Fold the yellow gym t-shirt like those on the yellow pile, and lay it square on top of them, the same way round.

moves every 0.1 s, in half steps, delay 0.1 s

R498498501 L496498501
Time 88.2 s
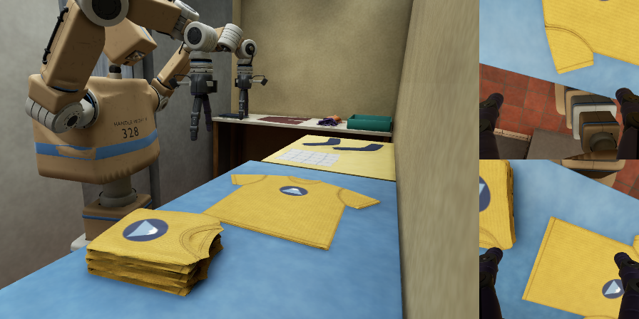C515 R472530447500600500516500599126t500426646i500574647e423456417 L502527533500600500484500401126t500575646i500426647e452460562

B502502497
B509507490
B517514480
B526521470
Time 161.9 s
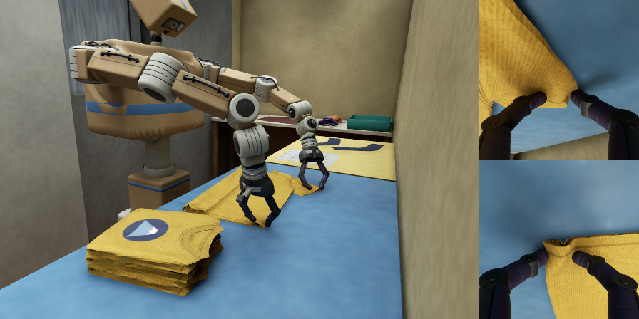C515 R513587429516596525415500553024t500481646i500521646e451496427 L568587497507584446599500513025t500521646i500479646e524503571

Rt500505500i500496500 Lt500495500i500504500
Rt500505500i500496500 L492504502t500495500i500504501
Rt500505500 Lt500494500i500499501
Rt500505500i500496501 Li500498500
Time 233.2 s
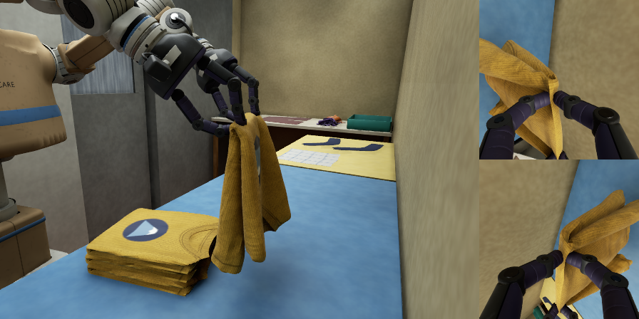C515 R496512360576564513435574515000t500498645i500514646e385466346 L504511395568565466565425486000t500501644i500484645e416465459

hold
hold
hold
hold
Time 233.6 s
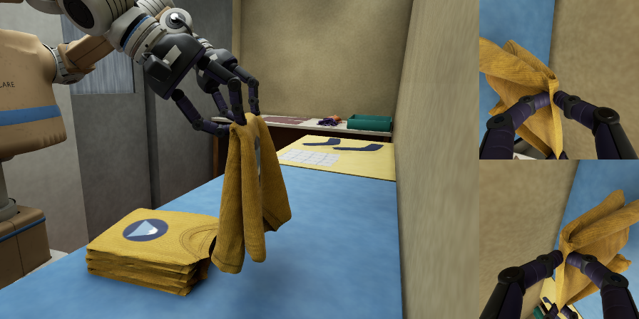C515 R496512360576564513435574515000t500498645i500514646e385466346 L504511395568565466565425486000t500501644i500484645e416465459

hold
hold
hold
hold
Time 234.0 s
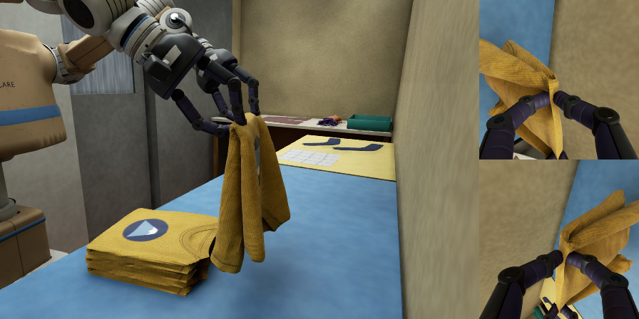C515 R496512360576564513435574515000t500498645i500514646e385466346 L504511395568565466565425486000t500501644i500484645e416465459

hold
hold
hold
hold
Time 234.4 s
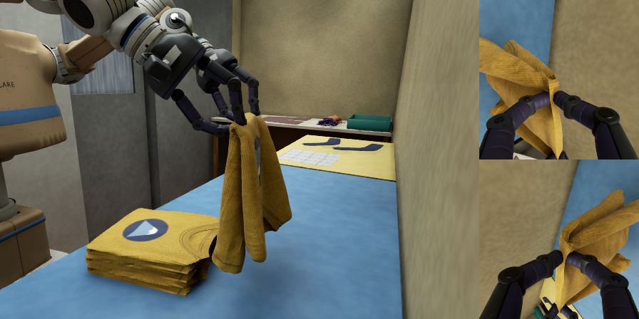C515 R496512360576564513435574515000t500498645i500514646e385466346 L504511395568565466565425486000t500501644i500484645e416465459

hold
hold
hold
R490506503 L492506507501500502500
R485514506 L486516508
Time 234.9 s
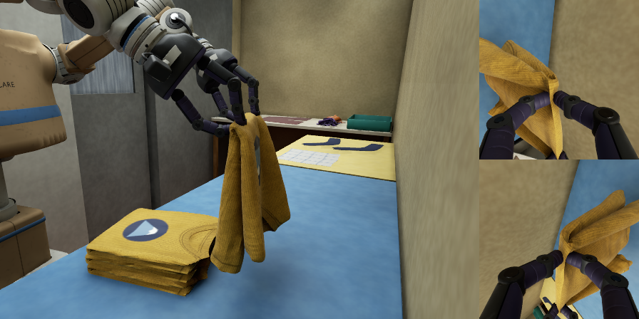C515 R495512361576564513435574515000t500498645i500514646e385465346 L503512395567566466565426486000t500501644i500484645e416465459

R478524509 L479526513
R469530514 L472530517500498500500
R458530519500498500500 L460532520502498499500
R448526522502498501500 L451528523502498501500
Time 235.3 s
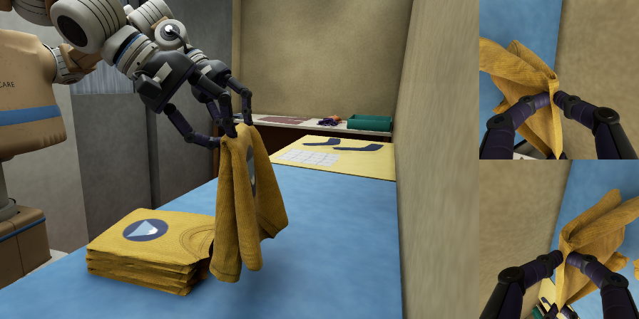C515 R490518363576564513435575514000t500498645i500514646e382464339 L498518398567566467565426486000t500501644i500484645e419463466

R440520524502496501500 L441522526503498503500e505480530
R438516525502496501500 L437516527503496503500
R436514523503496503500 L435516528505496503500
R437518521505496503500 L436518523505496503500
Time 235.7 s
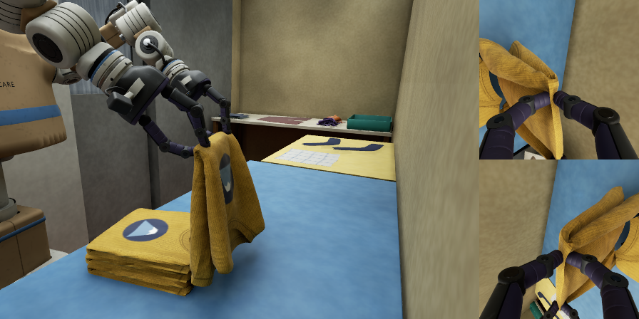C515 R478523368575564516434574515000t500498645i500514646e378461331 L486523403567568470567427485000t500501644i500484645e419458473

R441522518505496503500 L439520520505496503500
R441526518 L439524518506494500500
R441528518503496503500 L440526516506494500500
R442528515 L441528513505496503500
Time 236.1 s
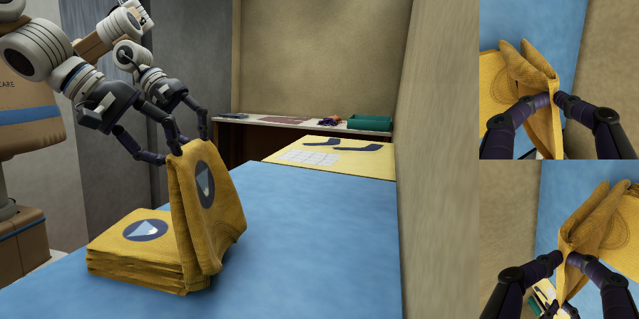C515 R466528372574565520433572515000t500498645i500514646e375461324 L474528407568569475567428485000t500501644i500484645e419456473

R444532515502496501500 L444532515505496503500
R446534514502496501500 L446534514505494503500
R453532512503496503500 L452530512504496501500
R461526509502498501500 L461526509504496501500
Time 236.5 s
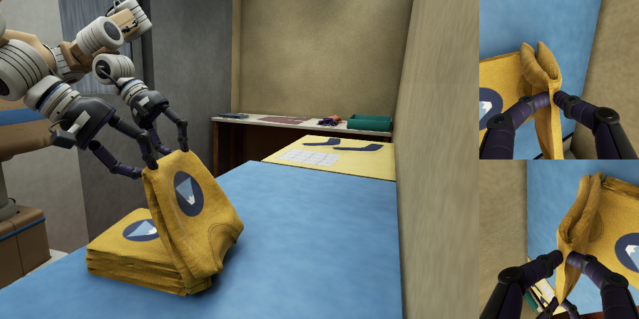C515 R455535375572565523431571515000t500498645i500514646e373464320 L463535410568570479569429485000t500501644i500484645e418458470

R471518507502498501500 L471520509e494504479
R481512506 L480512504502498501500e495504485
R490504503 L488504503e498504492
hold
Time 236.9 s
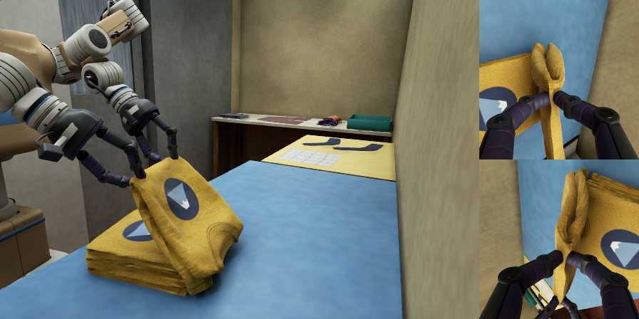C515 R451539375572565524431571515000t500498645i500514646e372466318 L459539410568571481569430485000t500501644i500484645e417458467

hold
hold
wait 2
R501496504 L500496500
hold
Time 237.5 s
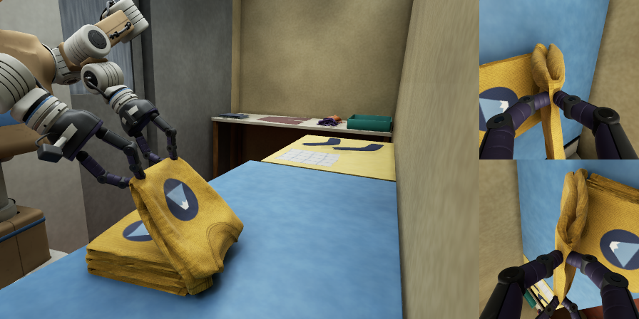C515 R452539375572565524431571515000t500498645i500514646e372466318 L459539410568571481569430484000t500501644i500484645e417458467

L500496500
hold
hold
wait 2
R492500502 L493502504
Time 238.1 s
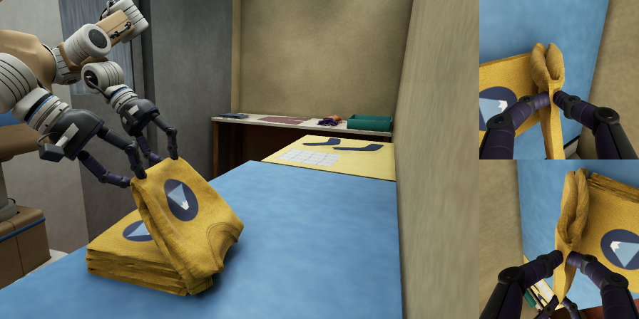C515 R452539376572565524431571515000t500498645i500514646e372466318 L460538410568571481569430484000t500501644i500484645e417458467

R487506504 L485506506
R477514507 L477514507
R469520507 L469520507
R461528509 L461530509
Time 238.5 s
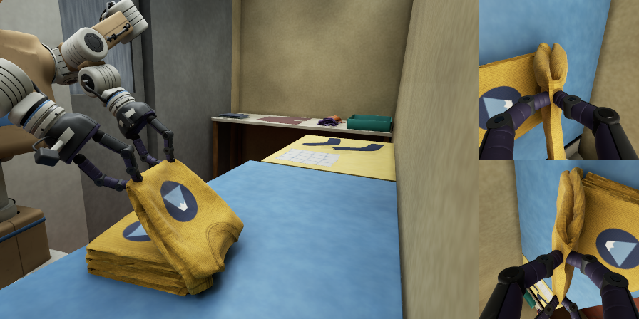C515 R448542376572565524431571515000t500498645i500514646e372467317 L456542411568571481569430484000t500501644i500484645e417459466

R457534511501500502500 L457534511501498502500
R455538511 L455538511
R455538511501500502500 L457538511
R459538510e506524498 L457538511502500501500
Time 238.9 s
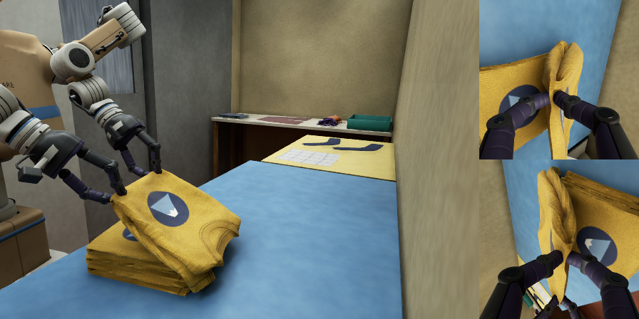C515 R439550378571566524430570515000t500498645i500514646e373472316 L447550413567572481570430485000t500501644i500484645e417464461

R459542510501500502500e506526500 L457542511e488518466
R459542510 L460542512e488522466
R461544509501500502500 L463542509501500502500e491528471
R465544508501500502500e502552491 L465544508e495532475
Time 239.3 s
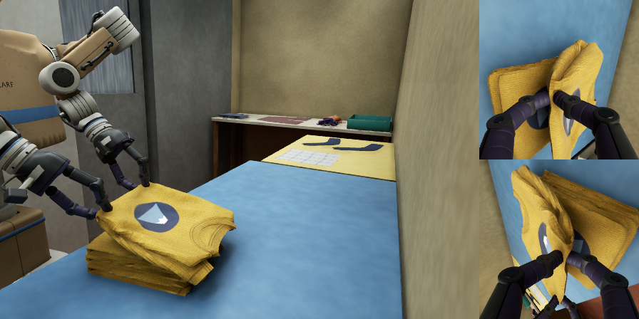C515 R431559380571567525429569516000t500498645i500514646e374478316 L439559415566573482571431484000t500501644i500484645e414468454

R469546509e498560486 L469546509501500504500
R475542507501500502500e493556492 L473542508
R481534506501500502500e496542493 L479534506e503540491
R487524504e497526497 L485524505499500502500
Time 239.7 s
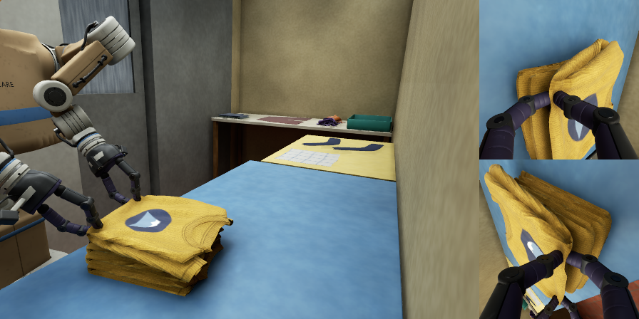C515 R426568381569568525428568516000t500498645i500514646e373489314 L434568416565574482572432483000t500501644i500484645e413476449

R491516505501500502500e499516498 L491516505
R495506504e500506500 L495506504
Re499504502
hold
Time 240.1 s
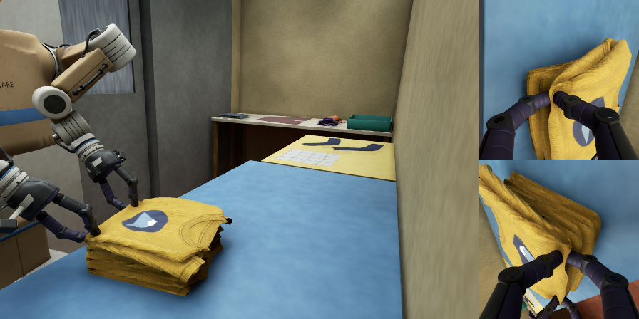C515 R425571381569568525428567517000t500498645i500514646e373491314 L433570416564574482573433484000t500501644i500484645e413478449

hold
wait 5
R499498502498500501500t500520486i500463478 Lt500481487i500534481
R497496503499500502500t500500496i500485492 Lt500502497i500515494
Rt500479501i500508500 L499496502499500502500t500522502i500493501
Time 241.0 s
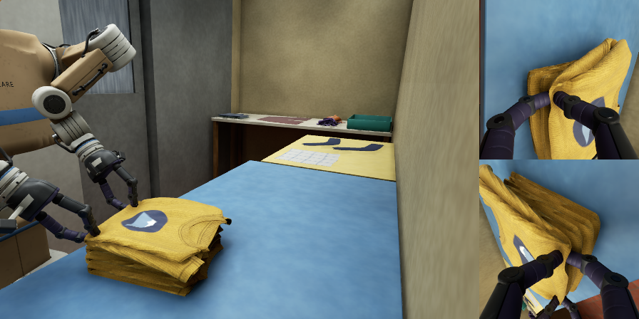C515 R425571381569568525428567516000t500497645i500513646e374490314 L433570416564574482573433484000t500501644i500485645e413478450

R499494502t500475502i500516501 L499494502t500527502i500487502
R499494502498500501500t500475502i500521503 Lt500526502i500481503
R499492502499500502500t500489500i500512501 L497494503498502501500t500512501i500487502
R499494502t500498500i500508501 L497494503t500502500
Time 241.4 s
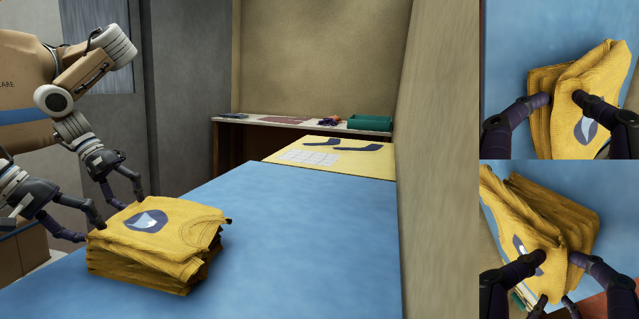C515 R425570381568569524427566516036t500471646i500523646e374489315 L433570416563575482573434484039t500529646i500474647e414477451

R499494502i500506501 L497492503i500499500
R497494503 L497492503499500502500i500501500
R497492503499502502500 L497492503
R497490503i500499500 L497492503
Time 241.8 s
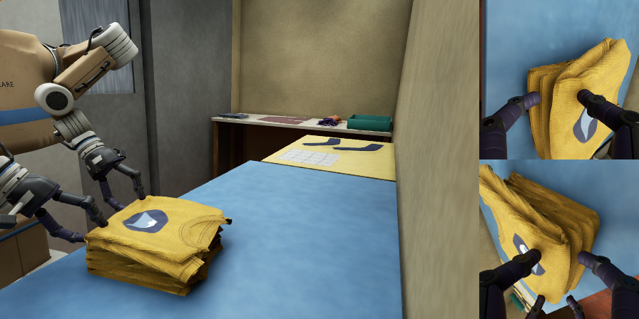C515 R424569381567570524426565516042t500471646i500530647e375488315 L432569416562576481574435484041t500529646i500471647e415476452

R497490503i500498500 L497492503498502501500
R495492504501500502500 L495490504499502502500
R495490504500500506500i500498500 L493490504498502507500
R493488504498502509500 L491490505498502509500
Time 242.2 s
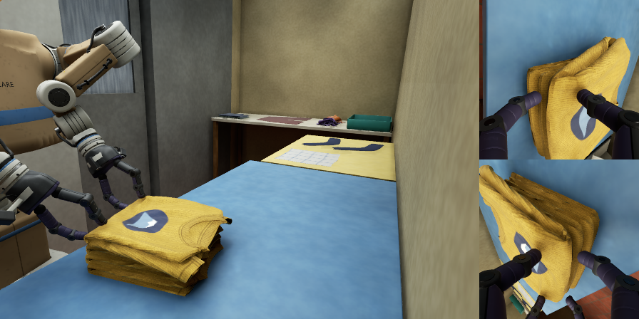C515 R424568382566571524425564517041t500471646i500529647e375486316 L432568416561577479575436484041t500529646i500472647e416475454

R490486503498502509500 L492488507497504509500
R488486503498502509500 L490484507497504509500
R488482503499502511500 L489482505497504511500
R488480503499502511500 L489482505497504511500
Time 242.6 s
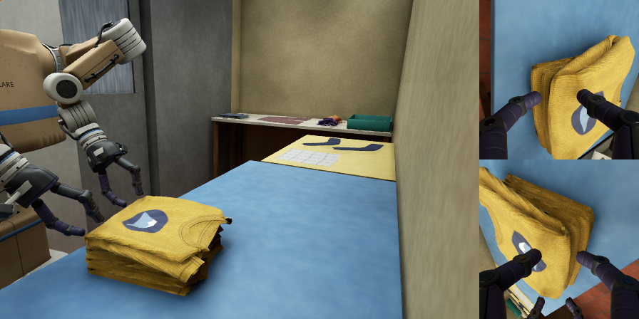C515 R422566382561576523421559517040t500471646i500528647e377480319 L430566417555580476579441483041t500529646i500472647e419471460

R492476500499502511500 L493478506497504511500
R494474500497502511500 L495472506499502511500
R496466501497504511500 L495466506498502509500
R498464501497504509500 L497464503498502509500
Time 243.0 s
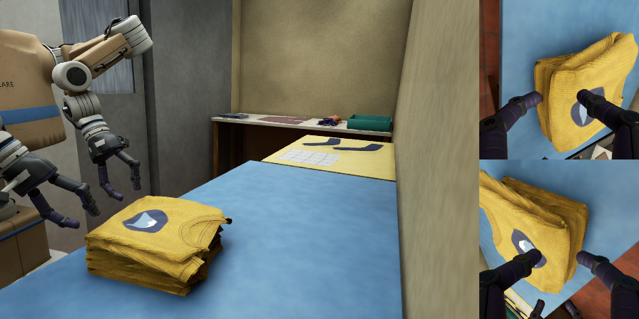C515 R420562382556580521417553518040t500471646i500528647e377473321 L429561418548584475583447482041t500529646i500472647e421467467

R498474501 L497476503
R498488501499500502500
hold
hold
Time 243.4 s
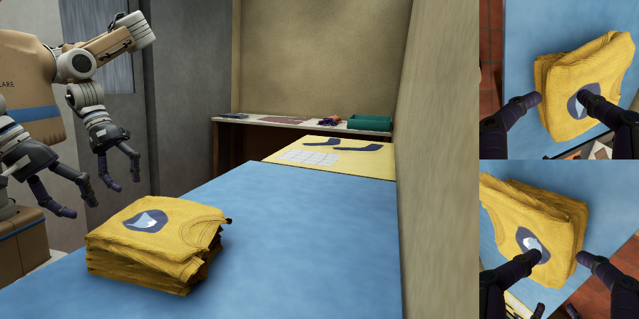C515 R420558382553583519415550518040t500471646i500528647e376470322 L429558418545585474584450482041t500529646i500472647e421465470

R502490499t500495500i500506500 L503490503502500501500t500506500i500494500
R505480496499502502500t500490500i500510500 L506480505503500503500t500509500i500491500
R510468491498502507500t500491500 L512468507502498506500i500491500
R515458487497502509500 L521458508502498508500t500505500
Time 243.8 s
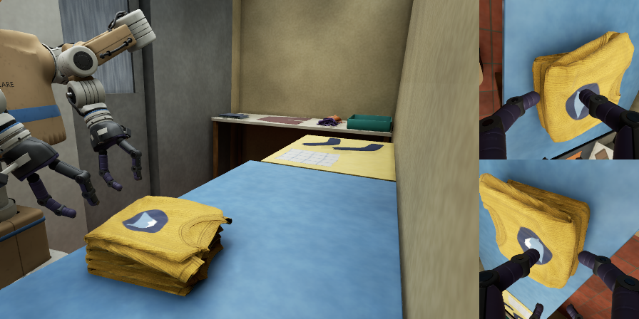C515 R421555381552583519415549519052t500465646i500534647e375467322 L430555418544586475585451481052t500535646i500466647e421462473

R523450481493504512500 L532450509505498511500
R533446478493506512500 L538446509506498513500
R539450476494506514500 L542450508506498513500
R540458473494504514500 L546458507507498510500
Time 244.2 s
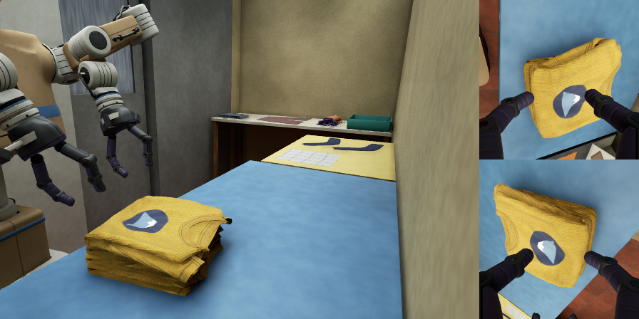C515 R427546376545588514411542520059t500462646i500537647e373459323 L437545420537590479589459481059t500538646i500463647e421457482

R545462474491504513500 L552462505507498508500
R548464473491504511500e508478535 L556464504507498508500
R553466474493504511500 L560468505507498508500
R556470471493502511500 L562472506507498508500
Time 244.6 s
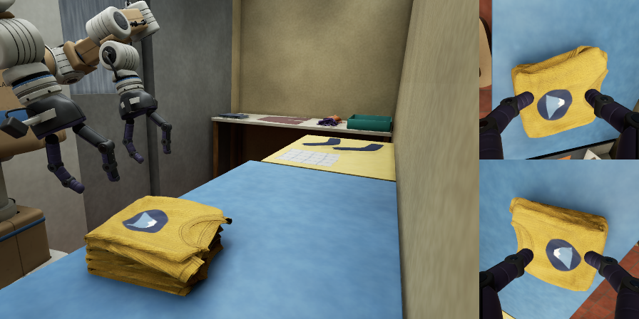C515 R437539370536593508408534520059t500462646i500537647e374455329 L448538421531594484592467480059t500538646i500462647e421455483

R560474470491502511500 L568474505508498506500
R562480471493504511500 L568478503508498506500
R560484476492504509500 L563484500506498507500
R552488478493504506500 L554490501504498505500
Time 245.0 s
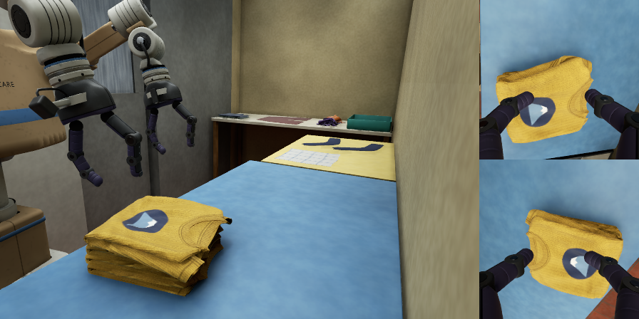C515 R449534364528596503406527520059t500462646i500537647e380456342 L462534422525596490594473479059t500538646i500462647e419456475

R539490484495502504500 L542492500503500503500
R524492491 L527494500
R510494497
R499496498 L500496500501498498500
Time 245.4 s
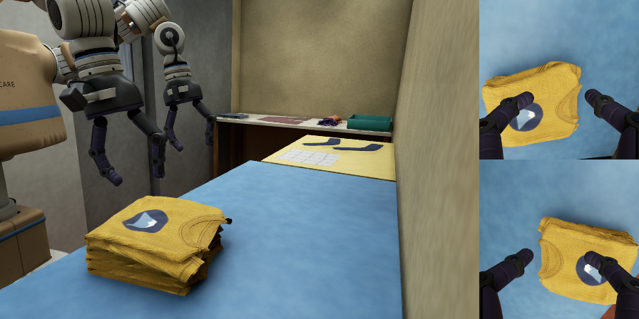C515 R457533361525597501405524520059t500462646i500537647e383460351 L471533422522597491595477479059t500538646i500462647e418458469

R496498499498502501500
hold
R496498501500500500500 L497498503500500500500
hold
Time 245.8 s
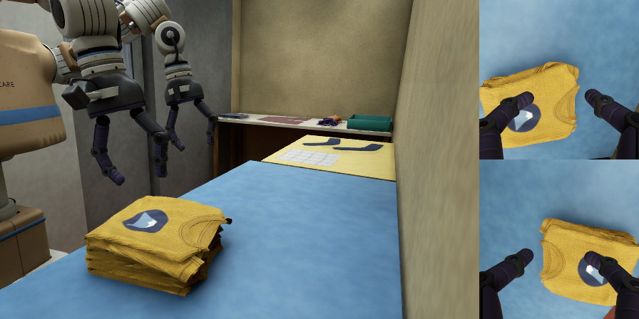C515 R457533361525597500405524521059t500462646i500537647e384460353 L471533421523597492595476479059t500538646i500462647e418458468

hold
L496498501
hold
R494498500
R491500498
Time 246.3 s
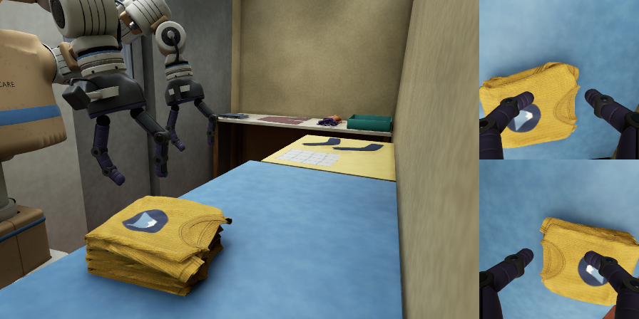C515 R457533361525597500405524521059t500462646i500537647e383460352 L471533421523597492595476479059t500538646i500462647e418458468

hold
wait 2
Lt500499500
Lt500493503i500504503
Lt500469504i500512506
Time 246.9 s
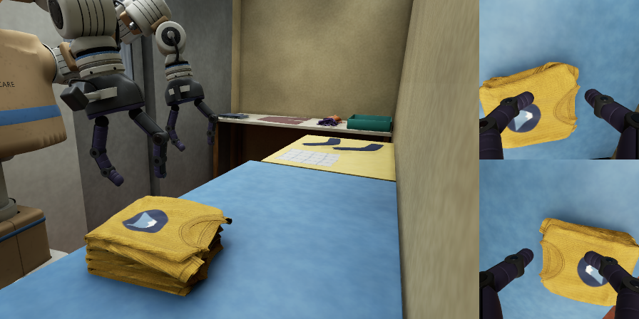C515 R457533360525597500405524521059t500462646i500537647e383460351 L471533421523597492595476479058t500537647i500463647e418458468

Lt500448498i500523508
Lt500434484i500524506
Lt500449480i500518503
Lt500471484
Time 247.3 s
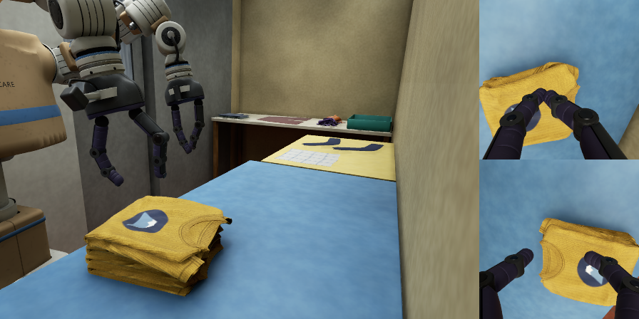C515 R457533360525597500405524521059t500462646i500537647e383460351 L471533421523597492595476479000t500481645i500472657e418458468

Lt500479486i500514499
Lt500483487i500516499
Rt500501500 Lt500485488i500515499
Rt500508503i500496502 Lt500487489
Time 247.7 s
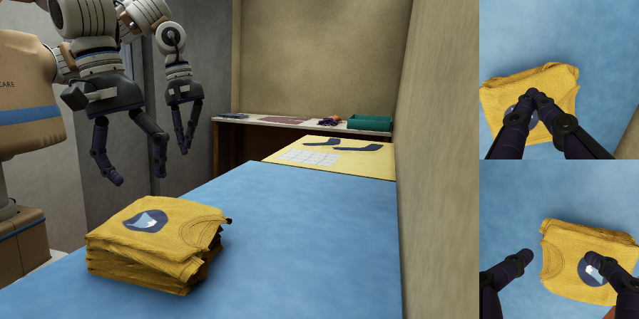C515 R457533360525597500405524521059t500462646i500537647e383460351 L471533421523597492595476479000t500477643i500467658e418458468

Rt500531504i500488506 Lt500486488
Rt500552498i500477508 Lt500485486i500515499
Rt500565484i500476506 Lt500485486
Rt500549482i500482503 Lt500484485i500514500
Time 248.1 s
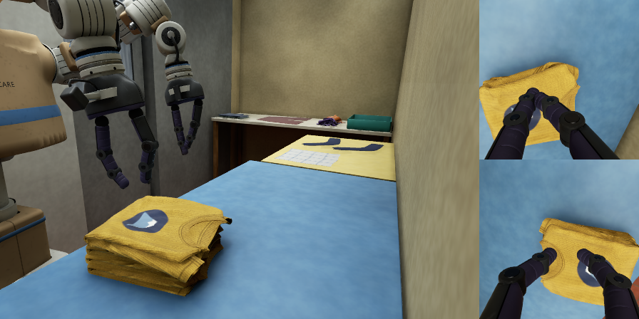C515 R457533360525597500405524521000t500510647i500522655e383460351 L471533421523597492595476479000t500478642i500468658e418458468

Rt500527486 Lt500486486
Rt500520487i500486499 Lt500486486i500514500
Rt500513490i500485499 Lt500489488i500514500
Lt500496494i500520499
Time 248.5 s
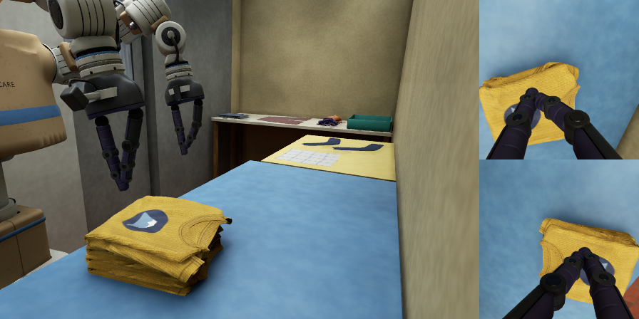C515 R457533360525597500405524521000t500522644i500532658e383460351 L471533421523597492595476479000t500479642i500467658e418458468

Rt500512490i500485499 Lt500513501i500520499
Rt500514488 Lt500514502i500519498
Rt500515487 Lt500515502i500515498
Ri500487500 Lt500516502i500509499
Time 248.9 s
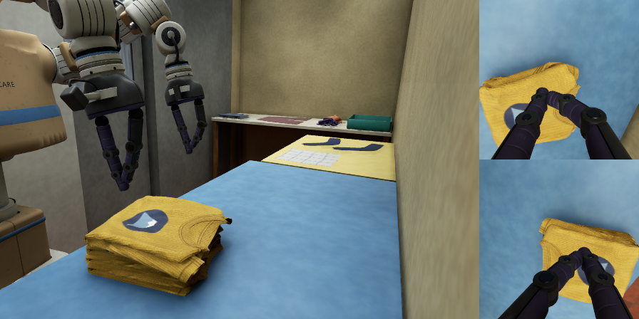C515 R457533360525597500405524521000t500521643i500531658e383460351 L471533421523597492595476479000t500496645i500484657e418458468

Rt500514487 Lt500518503
Rt500517484i500487500 Lt500520503i500502500
Rt500514486i500487500 Lt500523503
Rt500516484i500488500 Lt500524502
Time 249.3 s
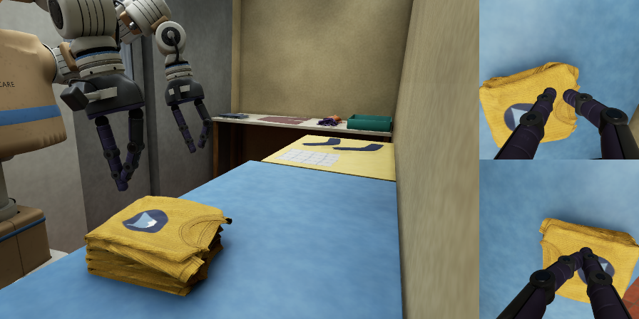C515 R457533360525597500405524521000t500522642i500533658e383460351 L471533421523597492595476479014t500520649i500489656e418458468

Ri500489500 Lt500524501i500501499
Rt500513487 Lt500523499
Rt500514486i500490500 Lt500522497
Rt500513487 Lt500516496i500499500
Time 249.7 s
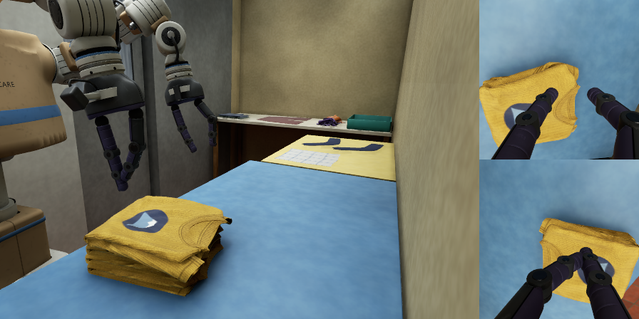C515 R457533360525597500405524521000t500521641i500533658e383460351 L471533421523597492595476479041t500549649i500491655e418458468

Rt500514486
Rt500513488
Rt500513487i500491500 Lt500501500
Rt500512488 L494498502
Rt500512489i500492500
Rt500512488
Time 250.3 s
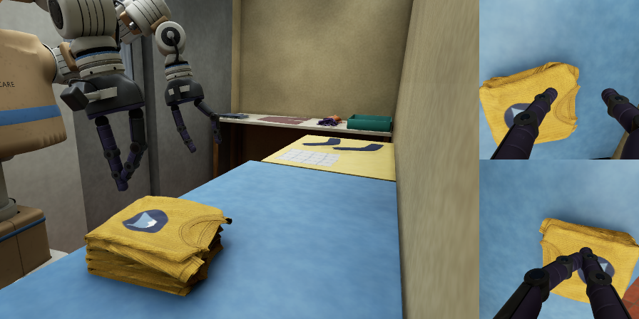C515 R457533360525597500405524521000t500521640i500533658e383460351 L471533421523597492595476479051t500558646i500490655e418458468

Rt500511490
hold
Rt500496500i500491499
Rt500481504i500490499
Rt500482504i500490499
Rt500482504i500494500
Rt500479505i500496500
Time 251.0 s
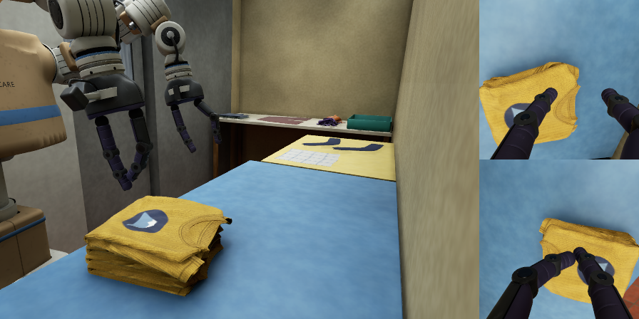C515 R457533360525597500405524521003t500504644i500524657e383460351 L471533421523597492595476479051t500558646i500490655e418458468

Rt500478505
Rt500477504i500497500
Rt500477502i500498500
Rt500477500i500498500
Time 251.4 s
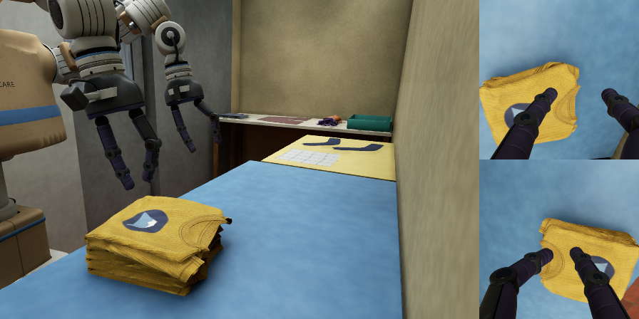C515 R457533360525597500405524521026t500478650i500521657e383460351 L471533421523597492595476479051t500558646i500490655e418458468

Rt500477499
Rt500477497
Rt500481496i500499500
Rt500489497i500499500
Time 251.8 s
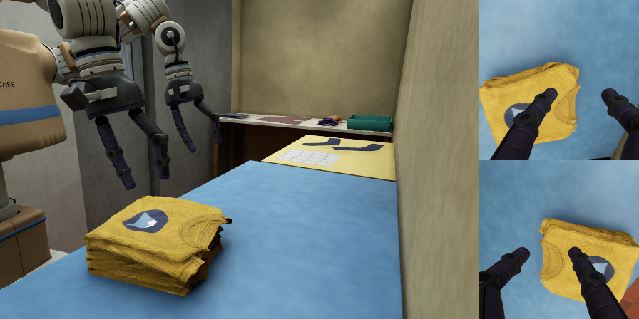C515 R457533360525597500405524521053t500450648i500519657e383460351 L471533421523597492595476479051t500558646i500490655e418458468

R496498499 L497500503499502498500
R495498497501496496500 L495500504497504497500
R495500497502492493500 L495500506494508495500
R494502493505488488500 L496500507491512492500
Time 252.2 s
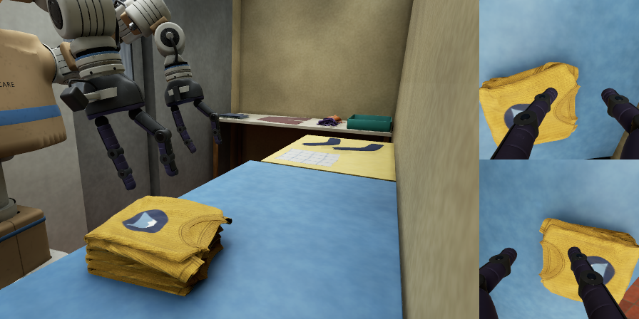C515 R457533360526596501405526519060t500442646i500518657e382459348 L471533422524597490594474478051t500558646i500490655e419458472

R493504492506484486500 L497502511488516489500
R495502491507480481500 L497504511485520486500e514498569
R495502491508478479500 L499504511485524486500
R495504489508476479500 L498504513483524486500
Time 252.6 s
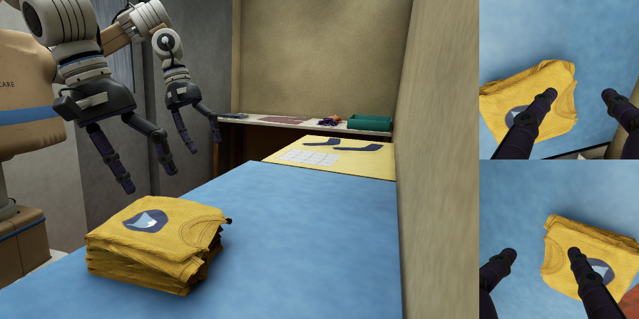C515 R457534359536593508407536509059t500442646i500518657e378459333 L471534423530593479588464469051t500558646i500490655e422457486

R495506489508476479500 L498506513483524484500
R497506490508476479500 L498506513483524484500
R495504491509478481500 L499504511485524486500
R495504489509478481500 L500504513483522486500
